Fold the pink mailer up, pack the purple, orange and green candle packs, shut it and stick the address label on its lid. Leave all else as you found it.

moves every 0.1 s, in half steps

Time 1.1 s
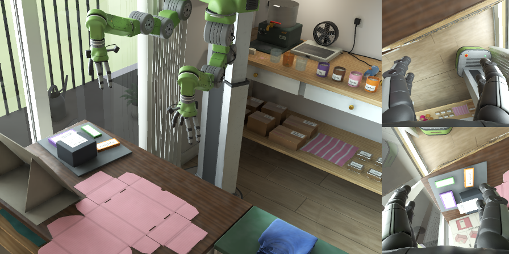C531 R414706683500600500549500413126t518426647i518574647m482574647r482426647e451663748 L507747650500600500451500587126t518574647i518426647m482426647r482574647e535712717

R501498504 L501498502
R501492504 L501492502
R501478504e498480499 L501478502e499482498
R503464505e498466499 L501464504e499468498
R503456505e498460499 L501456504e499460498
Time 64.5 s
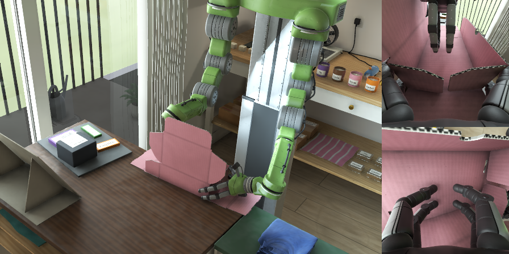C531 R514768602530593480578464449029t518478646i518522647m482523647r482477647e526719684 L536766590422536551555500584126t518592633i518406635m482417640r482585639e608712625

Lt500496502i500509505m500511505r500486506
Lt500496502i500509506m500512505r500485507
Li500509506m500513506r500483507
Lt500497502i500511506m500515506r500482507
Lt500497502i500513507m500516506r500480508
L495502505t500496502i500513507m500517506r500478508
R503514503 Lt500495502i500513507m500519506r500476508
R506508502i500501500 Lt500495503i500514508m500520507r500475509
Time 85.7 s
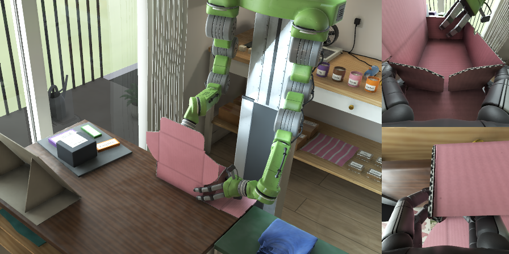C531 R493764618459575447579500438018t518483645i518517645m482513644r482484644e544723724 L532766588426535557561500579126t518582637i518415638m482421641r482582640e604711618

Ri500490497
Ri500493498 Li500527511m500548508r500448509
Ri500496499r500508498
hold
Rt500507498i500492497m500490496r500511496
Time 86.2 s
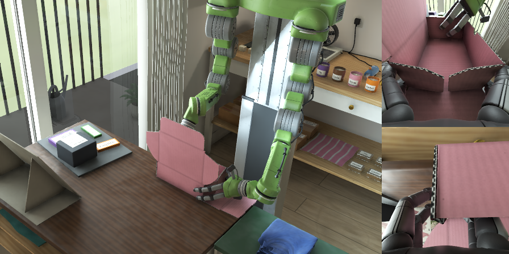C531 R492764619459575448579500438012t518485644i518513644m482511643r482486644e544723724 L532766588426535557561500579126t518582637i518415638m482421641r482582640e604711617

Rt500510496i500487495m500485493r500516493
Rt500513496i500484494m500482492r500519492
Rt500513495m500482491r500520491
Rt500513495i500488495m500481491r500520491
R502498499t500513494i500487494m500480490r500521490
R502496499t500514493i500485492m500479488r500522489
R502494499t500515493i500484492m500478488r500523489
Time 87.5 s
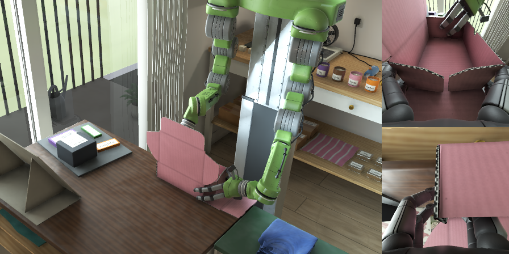C531 R492764619459575448579500438004t518489644i518508643m482508643r482489643e544723724 L533766588426535557561500579126t518582637i518415638m482421641r482582640e604711617

R502500499t500520489i500477487r500530483
Rt500521488i500476486m500470480r500531481
Ri500475485m500469479r500532481
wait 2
Rt500517491i500482490m500475485r500525486
Rt500513494i500487494m500481489r500520490
Rt500510496i500491497m500484492r500516493
Rt500508497i500494498m500487494r500513495
Rt500507498i500496499m500489495r500511496
Rt500506497i500498499m500490495r500510496
Rt500505498i500499500m500491496r500509497
Ri500500499r500508497
Rt500504498i499500500m500491496
Rm500492496 Lt500494503i500513507m500524508r500474509
Rr500508497 Lt500501500i500500501m500500501r500500501
Lt500501499i500499500m500499500r500501500
Rr500507497 Lt500501499i500500499m500499499r500500499
Lt500501499i500501500m500500499r500500499
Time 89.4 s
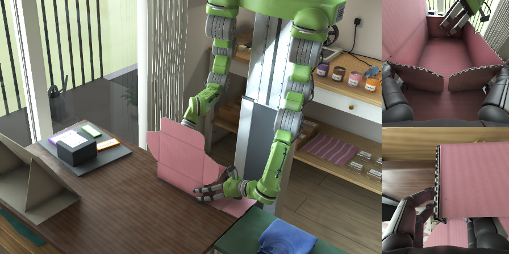C531 R492764619459575448579500438007t518487644i518510644m482509644r482488644e544723724 L532766588426535557561500579126t518585636i518410636m482417640r482586638e604711617

Ri499500500 Lt500502499i500501500m500500499
Rt500504499m500492497 Lm500500499
hold
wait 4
Li500502501
L502500499498500499500i500503502r500499500
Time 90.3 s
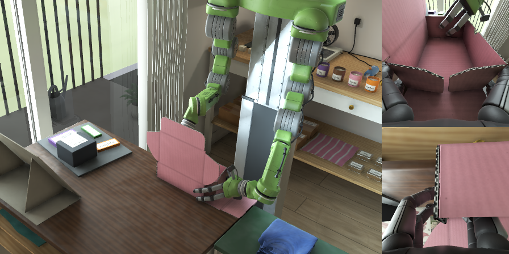C531 R492764619459575448579500438007t518488645i518510644m482509644r482488644e544723724 L533766588426536557561500579126t518587634i518410635m482417639r482587637e604711617

L512498493497500497500
L526496482495500495500
L541492470492500490500t500499500
L555488457489500487500t500498501i500499500
Rm500491496 L562482455489500487500t500501500i500494497m500494498r500506498
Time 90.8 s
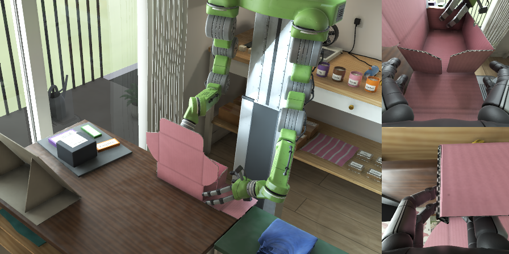C531 R492764618459575447579500439007t518488645i518511644m482509644r482488644e544723724 L542765581429545555561500579126t518586635i518411637m482417639r482586638e607709616

L563472459490500485500t500505499i500493496m500490495r500509496
L557456472490500485500t501507498m500489495r500509496
L551440487489502487500t501507498i500496498m500492496r500505497
L539434502491502489500t500505498r500503498
L523436515494502492500t500503498i500499499m500498499
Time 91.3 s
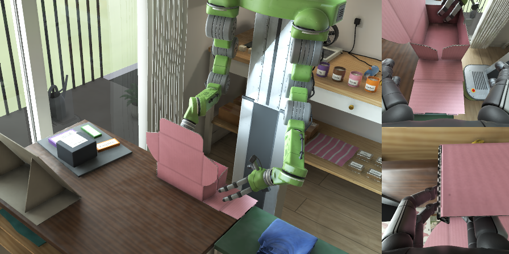C531 R493764618459575447579500438007t518488645i518511644m482509644r482488644e544723724 L556752576435558549561501579126t518595632i518404633m482404633r482596633e611702618

L506448522t500494505i500504502m500505503r500495503
Rr500506498 L496462522501502498500t500494505m500505503r500495503
L491472518i500505503
L487476517t500495504i500505503m500503502r500496502
L485480519495506505500t500495503i500504503m500504502r500494504
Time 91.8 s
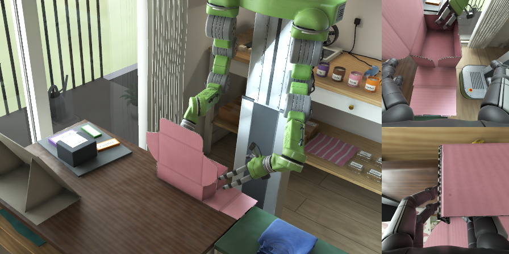C531 R492764618459575448579500438007t518488645i518511644m482509644r482488644e543723724 L554744580436559550562500579126t518588638i518410636m482409636r482590636e611697623

L482484520485514510500t500495504i500506504m500507505
L478486521471526517500t500495503r500496503
L473490524458536524500t500496503i500505504r500496503
L468492525448544529500t500496502i500504503m500506503r500496503
L468494526446548531500t500497502i500505503m500506504r500496503
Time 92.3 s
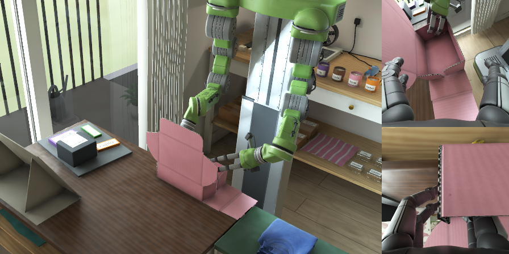C531 R492764618459575447579500438007t518488645i518511644m482509644r482488644e544723724 L547741586439564547578537551126t518581643i518416641m482417641r482583641e610700629

L467494528443548532500t500497502i500506504r500495503
L467494528443548532500i500505503m500504502r500495503
L468492526443548532500t500497502i500505503m500506503r500495503
L468492526443550532500t500497502i500506503r500495503
L476494520456538525500t500497501r500495502
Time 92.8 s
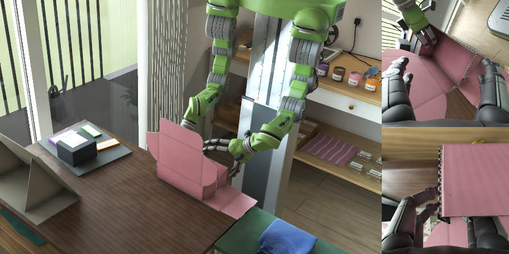C531 R492764618459575447579500438007t518488645i518511644m482509644r482488644e543723724 L539740592439569539571569488126t518577646i518424645m482424645r482577645e610707636

L489498511478520513500t500497502i500505502m500503502r500495502
Lt500497501i500505501m500503501r500495501
Ri499499500 Lt500496501i500505501m500506501r500495501
Ri499499500 Lt500495500i500505500m500505500r500494500
Ri499499500r499506498 L499498502i500504500m500504500r500495500
Ri499499500 Lt500496500i500504500m500504500r500496500
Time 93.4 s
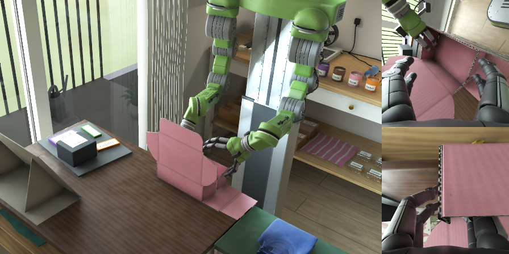C531 R492764618459575447579500438007t518488645i518511644m482509644r482488644e544723724 L538740593439569539568571481121t518570647i518433647m482432647r482567647e610709637

Rr499506498 Lt500497500i500504500m500504500r500495500
Rr499506498 Lt500496500i500504500m500504500
Rm499491495r499506498 Lt500497500i500504500m500504500r500496500
Rm499491495r499506498 L499498504497502503500t500497500i500504500m500504500r500496500
Rr499506498 L487498511478518513500t500497500i500504500m500504500r500496500
Rm499491496 L474496520461534520500t500497500i500504500m500504500r500496500
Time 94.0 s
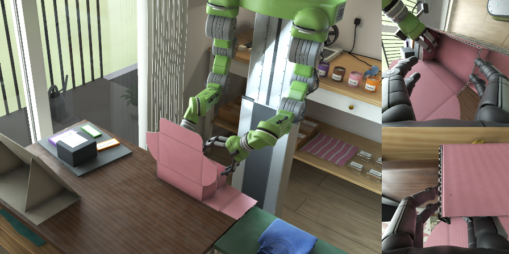C531 R492764618459575448579500438007t518488644i518511645m482509643r482488644e544723724 L536740594438570537562572468107t518563647i518440647m482440647r482559647e610710637

Ri499499499m499491496r499506498 L464494525463534521500t500496500i500504500m500504500r500496500
Ri499499499m499491496r499506498 L458496526475524516500t500496500i500504500m500504500r500496500
Ri499499500m499491496 L452496524487512509500t500496500i500504500m500504500r500496500
Ri499499500m499491496 L451496522497504503500t500497500i500504500m500504500r500495500
Ri499499500m499491496 L449496521504500501500t500497500i500504500m500504500r500495500
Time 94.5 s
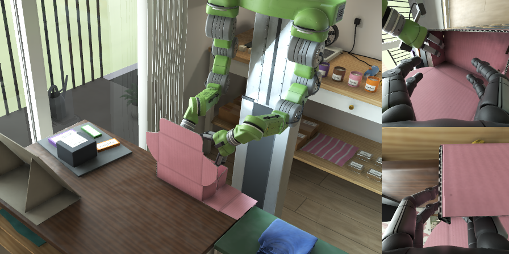C531 R492764618459575448579500438007t518488644i518511645m482509643r482489644e543723724 L523739600437569536549571449095t518557647i518446647m482445647r482553647e607713638

Rm499491496 L449498521t500497500i500504500m500504500r500495500
Rm499491496 L449498521504500501500t500496500i500504500m500504500r500495500
Rm499491496r499505499 L449498521504500499500t500496500i500504500m500504500r500495500
Rm499491496r499505499 L451498522504500499500t500496500i500504500m500504500r500495500
Rm499491496 L451496522504500501500t500496500i500504500m500504500r500495500
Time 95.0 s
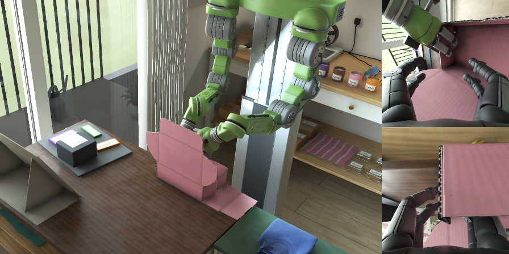C531 R492764618459575448579500438007t518488644i518511645m482509643r482489644e543723724 L510739605438568539549572451084t518552647i518451647m482451647r482546647e601712635

Ri499498499m499491496r499506498 L451496522504500501500t500496500i500504500m500504500r500495500
Ri499498499m499491496r499506498 L451498520504500499500t500496500i500504500m500504500r500495500
Rm499491496r499506498 L458500517t500496500i500504500m500504500r500495500
Ri499499500m499491496r499505498 L467502516502498501500t500496500i500504500m500505500r500495500
Rt500502499i499499500m499490496r499505498 L476504512t500496500i500505500m500505500r500495500
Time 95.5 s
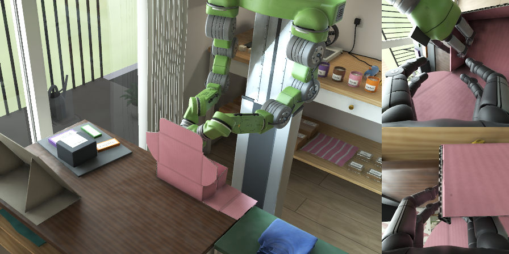C531 R492764618459575447579500438007t518489644i518511644m482510643r482489644e544723724 L498739609438567541549574454073t518546647i518457647m482457647r482539647e595711633

Ri499499500m499490496r499505498 L483506508t500497500i500505500m500505500r500495500
Ri499498499m499490496r499505498 L486506506t500496500i500505500m500505500r500495500
Ri499498499m499490496r499505498 L488506507t500496500i500505500m500505500r500495500
Ri499498499m499490496r499505498 L488506507t500495500i500505500m500505500r500495500
Ri499499500m499491496 L488508507t500495500i500505500m500505500r500495500
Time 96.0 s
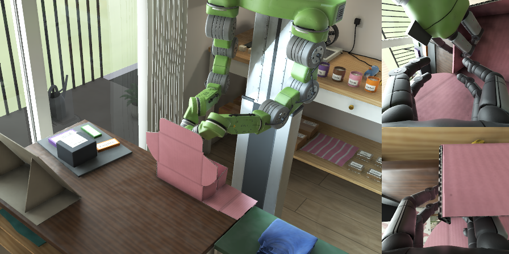C531 R492764618459575447579500438007t518488644i518511644m482509644r482489644e544723724 L494741611438567541549574454059t518539647i518464647m482464647r482532647e593711633

Ri499499500m499491496r499505499 L488508507t500495500i500505500m500505500r500495500
Ri499499500m499491496r499505499 L486506506t500495500i500505500m500505500r500495500
Rm499490496r499505499 L486506506t500495500i500506500m500505500r500495500
Ri499498499m499491496r499506498 L488508507t500494500i500506500m500505500r500495500
Ri499498499m499490496r499506498 L488508507t500494500i500506500m500506500r500495500
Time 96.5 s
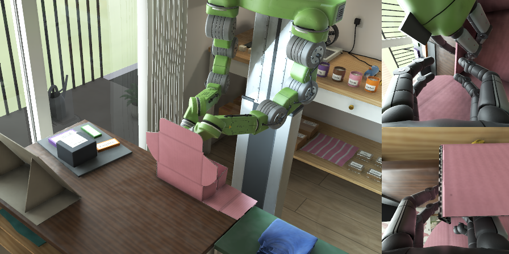C531 R492764618459575447579500438007t518488644i518511644m482510644r482489644e544723724 L490743612438567541549574454044t518531647i518472647m482471647r482525647e590712633

Ri499498499m499490496r499506498 L488508507t500494500i500506500m500506500r500495500
Ri499499500m499490496r499505498 L488506507t500494500i500506500m500506500r500495500
Ri499499500m499490496r499505498 L488506507t500494500i500506500m500506500r500495500
Ri499499500m499490496r499505498 L490504506t500494500i500506500m500506500r500495500
Ri499498499m499490495r499505498 L495502505t500494500i500506500m500506500r500495500
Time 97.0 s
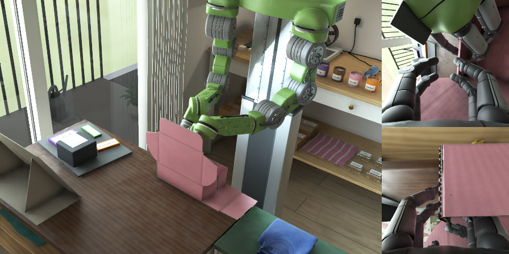C531 R492764618459575447579500438007t518488644i518511645m482510644r482489644e544723724 L487745613438567541549574454026t518522647i518480647m482479647r482518647e588712632

Ri499498499m499490495r499505498 Lt500494500i500506500m500506500r500495500
Ri499498499m499490495r499505498 Lt500494500i500506500m500506500r500495500
Ri499498499m499491496r499506498 L502500501t500494500i500506500m500506500r500495500
Ri499499499m499491496r499506498 Lt500494500i500506500m500506500r500495500
Ri499499499m499491496r499506498 Lt500494500i500506500m500506500r500495500
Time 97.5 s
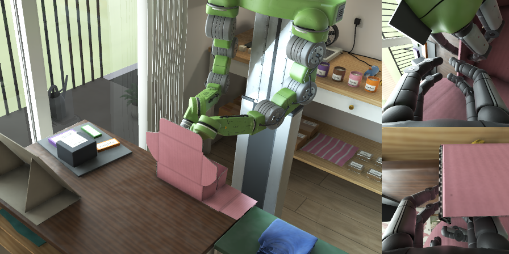C531 R492764618459575447579500438007t518488644i518511644m482509644r482488644e544723724 L487745613438567541549574454010t518514647i518488647m482487647r482512647e588712632

Ri499499500m499491496r499506498 Lt500494500i500506500m500506500r500494500
Ri499498500m499491496r499506498 Lt500494500i500506500m500506500r500494500
Ri499498500m499491496r499506498 L502500501t500496499i500503499m500504499r500497499
Ri499498499m499491496r499505498 Lt500491496i500513494m500512494r500488494
Ri499498499m499491496r499506498 L502498501t500481490i500527485m500526485r500474485
Ri499498499m499491496r499506498 L502498501t500479488i500530481m500530482r500471482
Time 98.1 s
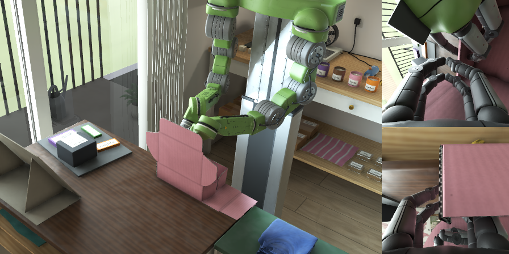C531 R492764618459575447579500438007t518488644i518511644m482509644r482488644e544723724 L487746613438567541549574454000t518506646i518495646m482494646r482505646e588712632

Ri499499499m499491496r499506498 Lt500487493i500520489m500520490r500481490
Ri499499500m499491496r499505499 L502502501t500494497i500509496m500509496r500491496
Ri499498500m499491496r499505499 L499506502t500499499i500504499m500503499r500497499
Ri499498500m499491496r499506498 L499512502i500503498m500503498r500497498
Ri499498499m499491496r499506498 L499518504r500497498
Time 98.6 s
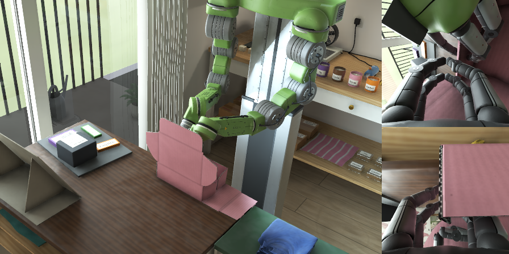C531 R492764618459575447579500438007t518488644i518511645m482509644r482488644e544723724 L487747613438567541549574454000t518507647i518495647m482493647r482506646e588712632

Ri499498499m499491496r499506498 L499520502t500498498
Ri499498499m499491496r499506498 L502520501
Ri499498499m499491496r499506498 L504518499
Ri499498499m499491496r499506498 L506520500t500495497i500510495m500510495r500490495
Ri499498499m499491496r499506498 L506524500t500485492i500527484m500526485r500476485
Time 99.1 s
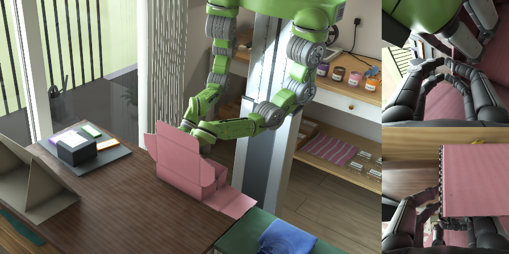C531 R492764618459575447579500438007t518488644i518511644m482509644r482489644e544723724 L487751613437567541549574454000t518503644i518492646m482493646r482504645e588713632

Ri499498499m499490496r499506498 L506528500t500477485i500540471m500538472r500465473
Ri499498499m499490495r499506498 L506530500t500478486i500541470m500539471r500465474
Ri499498499m499490495r499506498 L506532500m500540471
Ri499498499m499490495r499506498 L506534500r500468477
Ri499498499m499490495r499506498 L508536500i500543469m500542470
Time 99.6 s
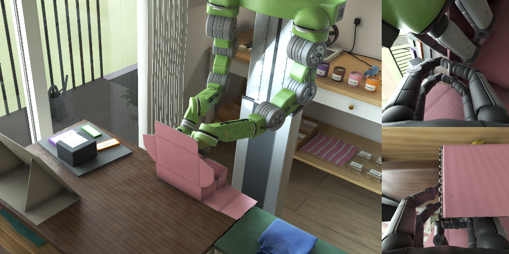C531 R493764619459574447579500438007t518488644i518511644m482510644r482488644e543723724 L487753612437566540548574454000t518497641i518490647m482491647r482498642e589714632

Ri499498499m499490495r499506498 L508538500t500483489r500470478
R499500502500500500500i499498499m499490495r499506498 L509542498501502496500t500483489i500545468m500544469r500470478
Ri499498499m499489495r499505498 L509544498
R500500500i499498499m499489495r499505498
Ri499497499m499489494r499505498 L508544500
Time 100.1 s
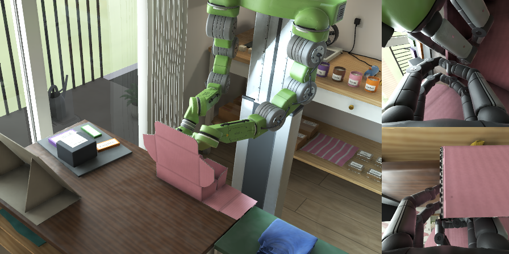C531 R493764619459574447579500438007t518488644i518511645m482510644r482489644e543723724 L488753612436565541547575454000t518495640i518489648m482489648r482496642e589714632

Ri499497499m499489494r499505498 Lm500545467
Rt501502499i499498499m499489494r499506498
Ri499498499m499489495r499506498 Lt500485490
Ri499498499m499489495r499506498 Lm500546467
Ri499498499m499489494r499506497
Ri499498499m499489494r499506497
Rt500509496i499487494m499480488r499516492 L506538502
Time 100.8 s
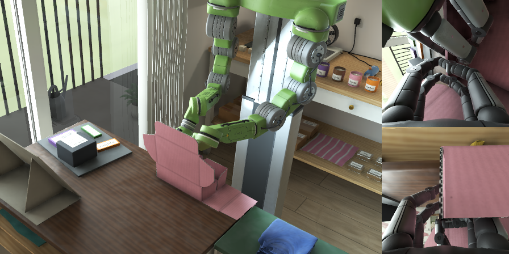C531 R493764619459574447579500438007t519488644i518511644m482510644r482489644e543723724 L488753612436565541547575454000t518494640i518489648m482489648r482496642e589714632

Rt500518491i499474486m499468479r499528484 L506528502
Rt500521488i499471482m499465474r499532480 L503508503
Ri499472483m499465475r499532480 L502484507
Ri499472483m499465475r499531481 L510458509
Ri499472483m499466475r499531480 L523434508t500482488
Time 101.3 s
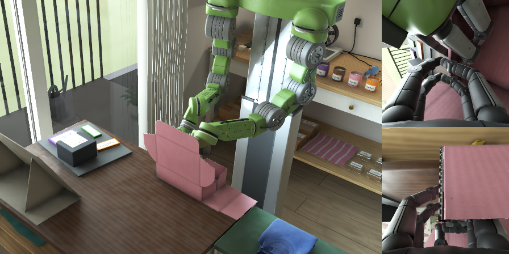C531 R492764618459575448579500438003t519490643i518509643m482509643r482490644e544723724 L488750613438567541549574454000t518497642i518490648m482490648r482498643e589713633

Ri499472483m499466475r499531480 L547436503500500500500
Ri499472483m499466475r499531480 L571446490502500499500
R502498501t499514493i499479489m499472482r499525487 L588462474505500497500t500487491i500540473m500539473r500475482
Rt499511495i499483492m499475485r499521490 L600474459507502496500t500509501i500514490m500514490r500501497
R501498498500500500500t500506497i500491496m500486493r500511495 L607482451508502494500t500532505i500480499m500480499r500533505
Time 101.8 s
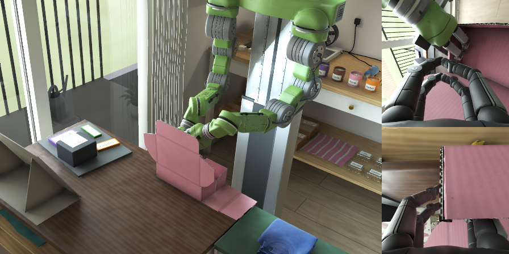C531 R492764619459575448579500438004t519490644i518510644m482509643r482490644e544723724 L507737608438567542550574456000t518500642i518491648m482490648r482499642e599711635

Rt501500500i500499500m500499500r500501500 L607484449508502494500t500538505i500465499m500466499r500543504
R500498500t501500500i500501500m500501500r500500499 L607486449505502495500t500533503i500465501m500467501r500539504
Rt500499500i500501500m500501500r500499500 L607488449503502497500t500519500i500478500m500479500
R498496499505500497500t500499499i500501499m500501499r500499499 L608492447503502497500e523484484
R497490497510500492500t500498499i500502499m500502499r500498499 L607498444t500504500
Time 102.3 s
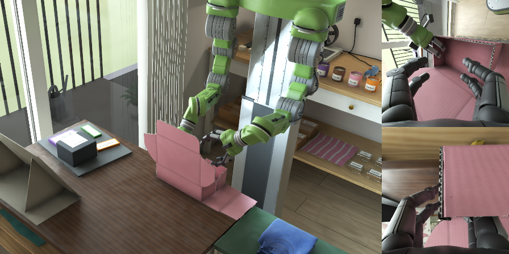C531 R492764618460576449579500438009t519487644i518512644m482511644r482487644e543723723 L535734595441567545552575459067t518542647i518458647m482458647r482542647e607707633

R494478492519500484500t499490501i500510501m500510501r500491501 L605504442
R493462488532500474500t499489502i500513502m500512502r500489502 L607510444
R492444490542500466500i500510502 L604518452
R498430493547500463500t500496502m500506502r500495502 L602534462
R508430494542498462500t500498501i500502501 L597548471
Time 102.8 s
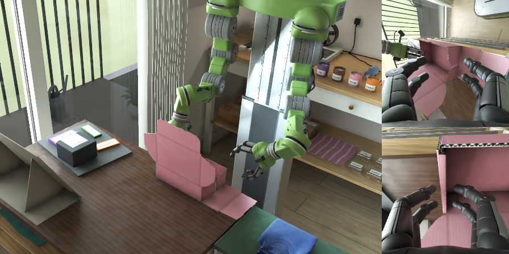C531 R491754616479594473579500438032t518476646i518524646m482523645r482476646e534714701 L562738581441566546552575459069t518543647i518457647m482458647r482543647e613702628

R524442490530498465500r500499501e468456442 L591558477e521492485
R538464481520498466500t500501500e480480461 L573566485e517498484
R553490467511498466500t500506499i500491498m500491498r500509498 L548568490e510510486
R552516462507498469500t500502500i500498500m500498500r500502500 L526562495e505518489
R541540470500498477500t500504499i500494499m500494499r500506498 L511546497e502514492
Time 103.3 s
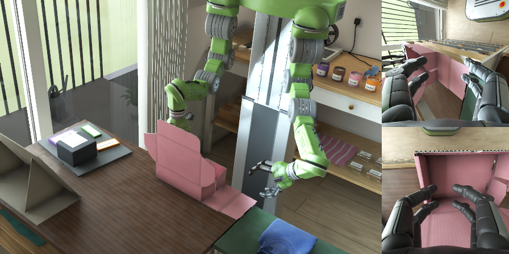C531 R502748610508599489578487439025t519479646i518520646m482520646r482480646e527705685 L578754577441566546552575459069t518543647i518457647m482457647r482543647e617702625

R526562482498498485500t500511496i500484495m500484495r500516494e500504494 L504526499e501510498
R512572493t500502500i500497500m500497500r500503500 L501508502e500500500
R503574503t500497502i500504502m500504502r500495502
R501566504r500490504
R499546502
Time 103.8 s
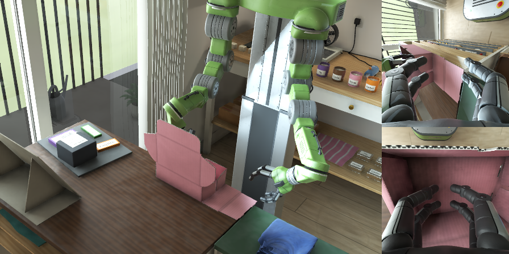C531 R506765607515598489578481440023t519480647i518519646m482518646r482481646e527710685 L578758577441567546553574459069t518543647i518457647m482457647r482543647e617703624

R499532502t500499500
R501522502i500501500
R501516504m500501500
R501516504
R501516504501500498500t500498501
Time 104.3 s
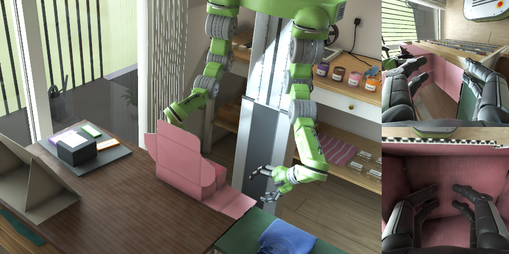C531 R506769607514598488578482440024t519481646i518521647m482521647r482480646e527711685 L578758577441567546553574459069t518543647i518457647m482457647r482543647e617703624

hold
Rt499497502r500498501
Rt499496502
Rr500497501
Rt499495502
Rr500496501 L498500501
Rt499494502
hold
L498500499
Rt499494503r500496502
Rt499493503 L498502499
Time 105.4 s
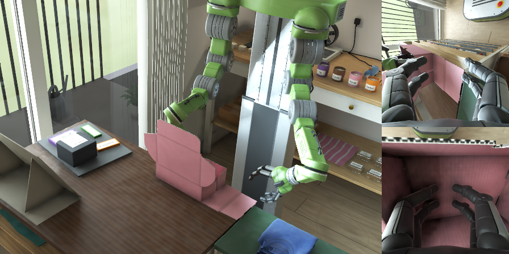C531 R506769607514598489578482440024t519481646i518521647m482521647r482480646e527711684 L578758577441567546553574459069t518543647i518457647m482457647r482543647e617703624

Rr500495502 L496512501
L494526500
L487540501500502500500
Rt499492503 L480546505
L473534515498502499500
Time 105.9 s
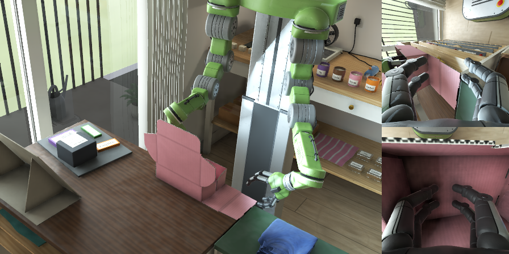C531 R506769607514598489578482440025t519480646i518521647m482521647r482480647e527711685 L576765577442566547552575459069t518543647i518457647m482457647r482543647e616708623

L469516523
Rt499492502r500495501 L471490521
L475470514
R501518504 L479458502
L478456490
